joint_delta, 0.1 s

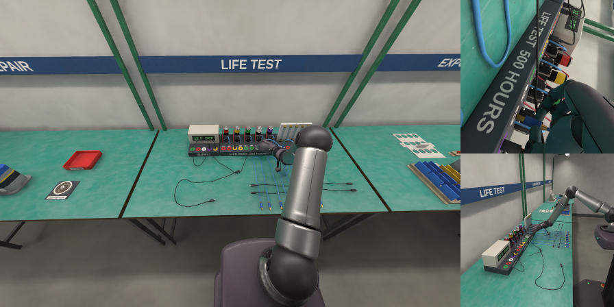R joints 21 66 2 81 -62 -53 -46, 746 -94 78, 91 -17 -37, 19 98 3, 1, tips 19 36 106, 19 57 108, 7 45 62, -10 44 55, -22 42 50. Torso joints 701. Base. Camera 22 151 786, 67 -2 -74, -3 -100 0

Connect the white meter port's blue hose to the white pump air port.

R500505500497501499496499t500510495i502490494m500500500r500500500l500500500 B500500500
